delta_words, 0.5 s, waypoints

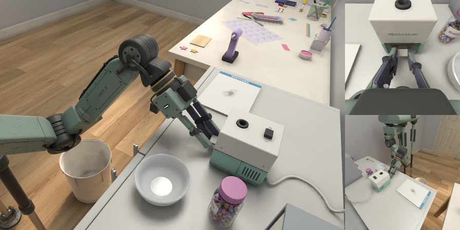R 126 404 387, 70 61 -37, -47 0 -88, 25. Camera 1239, 7 67 74, 99 -10 0

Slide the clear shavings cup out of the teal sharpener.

R left 74 up 9 away 51 ccw 4 close 25
